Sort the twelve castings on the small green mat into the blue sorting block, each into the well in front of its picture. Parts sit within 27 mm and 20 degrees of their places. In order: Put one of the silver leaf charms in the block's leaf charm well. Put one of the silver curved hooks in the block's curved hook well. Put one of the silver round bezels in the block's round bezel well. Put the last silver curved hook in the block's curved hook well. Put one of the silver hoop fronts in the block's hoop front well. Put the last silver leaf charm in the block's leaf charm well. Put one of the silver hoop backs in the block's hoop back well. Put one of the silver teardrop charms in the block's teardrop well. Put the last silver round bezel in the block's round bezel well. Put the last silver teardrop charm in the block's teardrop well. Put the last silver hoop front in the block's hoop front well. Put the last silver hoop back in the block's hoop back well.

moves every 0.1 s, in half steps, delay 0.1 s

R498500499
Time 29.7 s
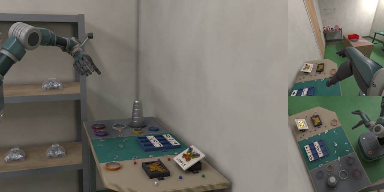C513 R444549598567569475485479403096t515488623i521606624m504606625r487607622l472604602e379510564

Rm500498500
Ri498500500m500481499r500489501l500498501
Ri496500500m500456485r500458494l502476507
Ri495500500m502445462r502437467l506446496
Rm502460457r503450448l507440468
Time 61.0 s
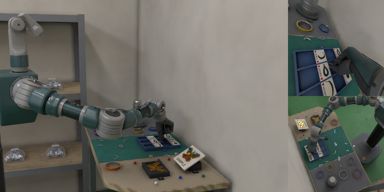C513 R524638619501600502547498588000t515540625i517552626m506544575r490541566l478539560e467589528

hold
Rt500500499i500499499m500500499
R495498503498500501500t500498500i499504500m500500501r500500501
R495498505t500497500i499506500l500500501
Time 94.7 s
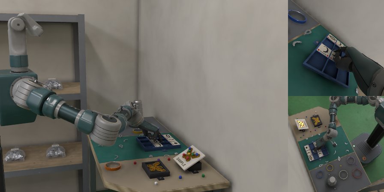C513 R509642611507600502595492529000t533578595i529609622m506540564r490537559l478538554e464593521

Ri500499500
R498500501
hold
hold
Ri500498501
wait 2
Ri500499501
Ri500500501
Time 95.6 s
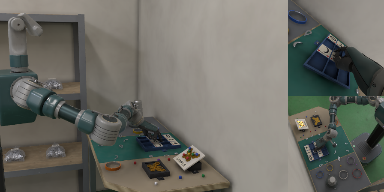C513 R509642612507600502595493529000t533578595i529609621m506540564r490537559l478538554e464593522

hold
R494502500
R492502498i499498500
R490502497
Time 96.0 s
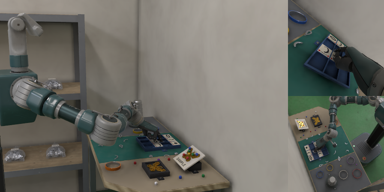C513 R509642612507600502595493529000t533578595i529611622m506540564r490537559l478538554e464593522

R488502497i500498500
R491502495
R491500495
R493500496
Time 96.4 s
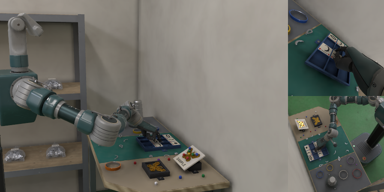C513 R507642611507600502595493529000t533578595i529611621m506540564r490537559l478538554e464593521

R493500496i499497502
R495500495i499496502
R495500495i499495502
Ri499496501
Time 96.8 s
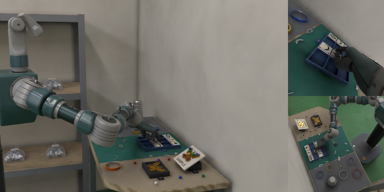C513 R506642610507600502595493529000t533578595i529612621m506540564r490537559l478538554e464593520

Ri499496501
Ri499495502
hold
Ri499494502
R498500501i499494502
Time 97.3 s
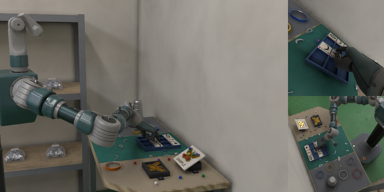C513 R506642610507600502595493529000t533578595i529612621m506540564r490537559l478538554e464593519

R497500503i499494502
R498500506i499494502
hold
R497500503
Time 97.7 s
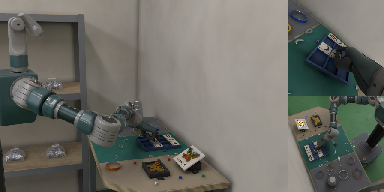C513 R507642610507600502595493529000t533578595i528610621m506540564r490537559l478538554e464593520

R497496503i500495502
R501492502
R507490504
R514490502i501497501
R520492501i501500500
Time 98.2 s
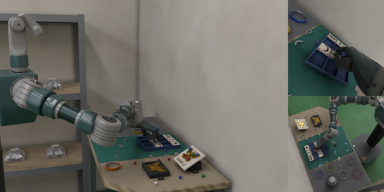C513 R507641610506600502595493529000t533578595i528606623m506540564r490537559l478538554e464592520

R520498501i501504499e503492503
R516504502i500505498
R508508500
R500510500
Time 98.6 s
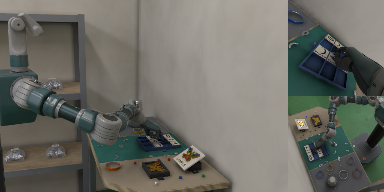C513 R512641611506600502595494529000t533578595i529608622m506540564r490537559l478538554e465591521

R498508499
R498506501
R498504501
hold
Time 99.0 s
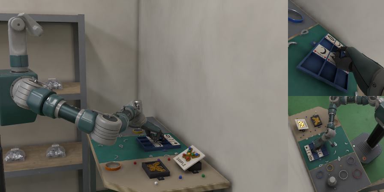C513 R512643610506600502595493529000t533578595i529610621m506540564r490537559l478538554e465592521

hold
R496500501
R493498502
R491498504i501499501
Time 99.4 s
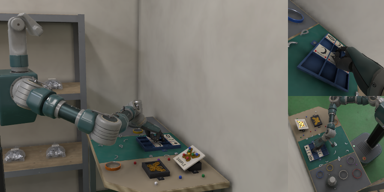C513 R512643611507600502595493529000t533578595i528611621m506540564r490537559l478538554e464592521

R489498503
R489500501i501498501
R492500500
R492500498
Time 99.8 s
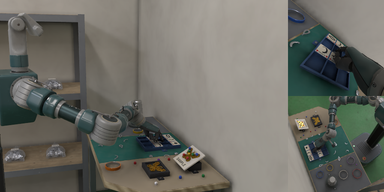C513 R511643611507600502595493529000t533578595i529611621m506540564r490537559l478538554e464592521

hold
Ri499498501
R496500501
hold
Ri499496501
hold
Ri499497501
R496500501i499496501
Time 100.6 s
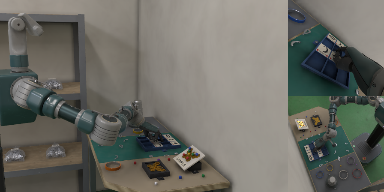C513 R510643611507600502595493529000t533578595i529611621m506540564r490537559l478538554e464592521

R494498500
R496496501i499495502
R496494499
R496492499i500494502
R494492498
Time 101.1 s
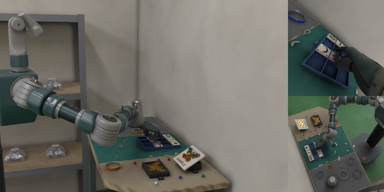C513 R510642611506600502595493529000t533578595i528611621m506540564r490537559l478538554e464592521

R496494501
R496494501
hold
R496494501
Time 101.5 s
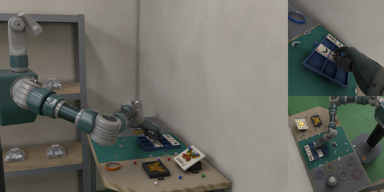C513 R509641610506600502595493529000t533578595i528606622m506540564r490537559l478538554e464592521

R496494499i500503499
R496494499i500504499
R496494501
R496496501
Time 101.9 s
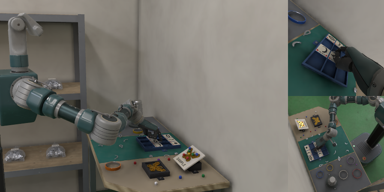C513 R509640610506600502595493529000t533578595i529608622m506540564r490537559l478538554e464592520

hold
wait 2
R503500503
R509502505
R511506505
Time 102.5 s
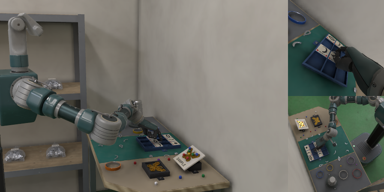C513 R509640610506600502595493529000t533578595i529610621m506540564r490537559l478538554e464592521

R507508504
R501510502
R498510501
R494506498
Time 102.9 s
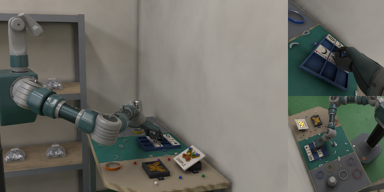C513 R511642611506600502595494529000t533578595i529610621m506540564r490537559l478538554e465592522

R490502497
R490502497
R490502499
R492500500i500498501
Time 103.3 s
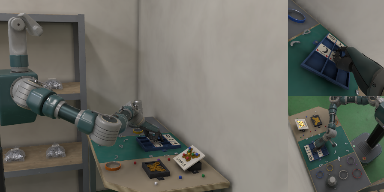C513 R510643611507600502595493529000t533578595i529612621m506540564r490537559l478538554e464593521

R492500500i500497501
Ri500495502
hold
Ri500494502
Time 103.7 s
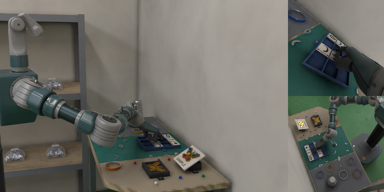C513 R509643611507600502595493529000t533578595i529613620m506540564r490537559l478538554e464593521

Ri500493502
Ri500493503
R499500502i500492503
R501498502
R501500502i500492503
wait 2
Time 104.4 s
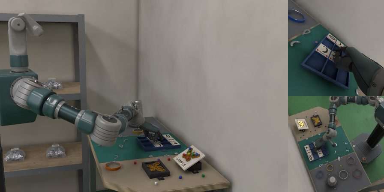C513 R510643611507600502595493529000t533578595i529610621m506540564r490537559l478538554e464593521

R498500501i499494502
R494494500
R492486500
R488482497
R488486497i500496501
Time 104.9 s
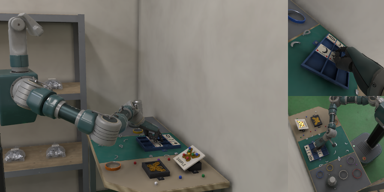C513 R510642611507600502595493529000t533578595i529609622m506540564r490537559l478538554e464592521

R492492498i500501499
R496496501i500505498
hold
Ri500504499
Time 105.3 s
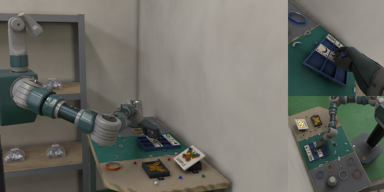C513 R508640610506600502595493529000t533578595i528606622m506540564r490537559l478538554e464592520

hold
hold
R499490502e504490501
R503480503499500504500
R512472507497500512500
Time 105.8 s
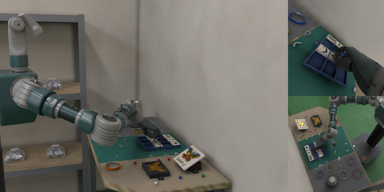C513 R508639610506600502595494529000t533578595i528610621m506540564r490537559l478538554e464591520

R520474511495500517500
R526478517492500523500
R530486520491500527500
R534488521490500530500
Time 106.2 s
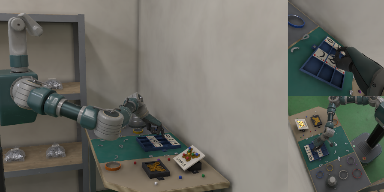C513 R512635612495600498596505529000t533578595i528610621m506540564r490537559l478538554e467588526

R532490521493500527500
R517494513495500517500
hold
R499498498
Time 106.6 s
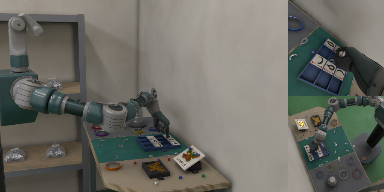C513 R518633616477597493593524528000t533578595i528610621m506540564r490537559l478538554e469585537

hold
hold
Rt499493508i498499501
Rt497477521i494498502m500501503r500501501l500500501
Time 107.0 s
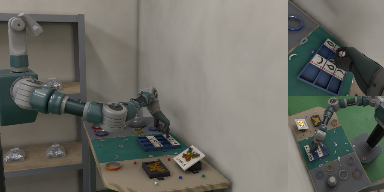C513 R518633616477597493593524528000t533578595i528610621m506540564r490537559l478538554e469585537

Rt491442531i490496502m500502507
Rt485423521i491496502r500501504l501500502
Rt486437507i493497501m501501505l501501504
Rt490464496m500502504
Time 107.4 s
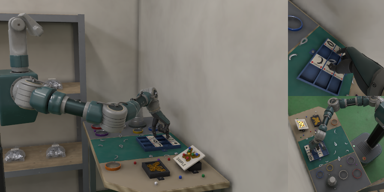C513 R518633616477597493593524528019t528540623i520608623m506541569r490538560l478538555e469585537

Rt495485496m500502503r500501502
Rt498493498
Rl500500501
Rr500501501
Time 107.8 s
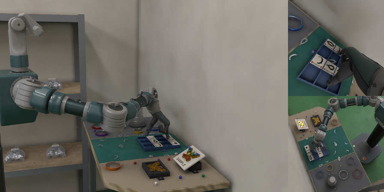C513 R518633616477597493593524528070t515490623i515606624m506543574r490539564l479539559e469585537

Rt500508502i500498501r500501502
Rt500512502i499492502
Rt500511501i500489501
Rt500510499i500488501
Rt500509494i500489494
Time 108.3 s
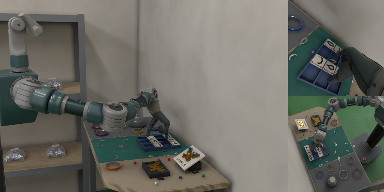C513 R518633616477597493593524528060t515497625i515600625m506544574r490540566l478539560e469585537

Rt500510488i500489488
Rt501511496i500491499m500500499r500500499l501501499
Rt500499500i500502501m501500500r500501500l501500500
Rt500500496i500500495m500500501r500500501
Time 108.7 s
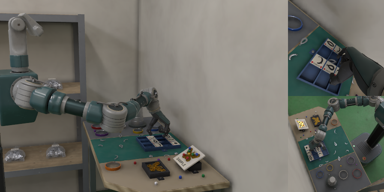C513 R518633616477597493593524528037t515512616i515583618m506544574r490540566l478539559e469585537

Rt500506497i501493497m500500499r500500499l500500499
Rt501519496i502482497m500500497r500500497l500500498
Rt500500499i500501500m500499500r499500500l500500501
Rt500503499i500496497m500500499r500500499l500500499
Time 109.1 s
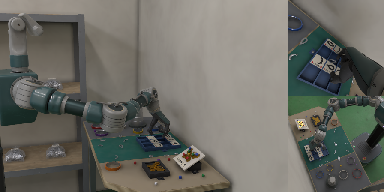C513 R518633616477597493593524528026t516519615i516575617m506544573r490540565l479539558e469585537

Rt500508497i501491495m500500497r500500497l500501498
Rt500494500i500505500m500500501r500500501l500500501
Rt500499499i500502500m500500501r500500501l501500500
Rt500491495i499510495m500500503r500500502l500500502
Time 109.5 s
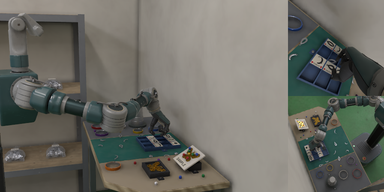C513 R518633616477597493593524528018t516524613i516570614m506543571r490540563l478539557e469585537

Rt499493498i499507498r500500501l500500501
Rl500500501
R496500501t500494504i500505504r500500501
R495506503501500498500t500496504i500503504
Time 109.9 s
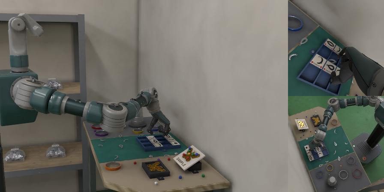C513 R518633616477597493593524528033t515514611i515580612m506543574r490540565l478539559e469585537

R497514505501500496500
R497520505t500499502
R495522503
R496520501
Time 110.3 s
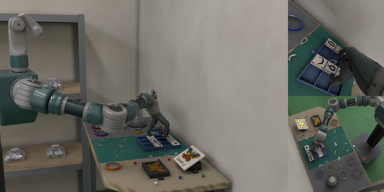C513 R518635616478597493593523528040t515509615i515584617m506543574r490540566l478539559e469586537

R498514501
R498506501
hold
hold
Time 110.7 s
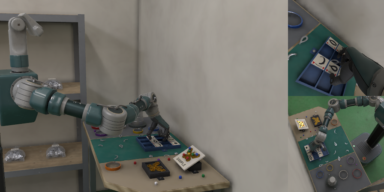C513 R518639617478597493593523528040t515509616i515584617m506543574r490540566l478539559e469588537

R494502500
R490504499
R490506499498500501500
R494506498497500503500
